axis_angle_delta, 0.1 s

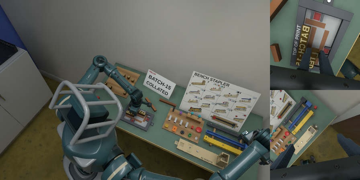R 531 -517 383, 29 -5 -96, -20 -98 -1, 110. L 385 80 63, 0 0 -100, -90 -43 0, 21. Base. Camera -37 -395 1203, 38 45 -81, 76 -65 1

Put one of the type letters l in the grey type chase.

right position: 0.0 0.0 0.0
left position: 0.0 -0.5 -0.2; rotation: -0.17 -0.14 -0.97 2.1; gripper: 0.0
base: 0.0 0.0 0.0
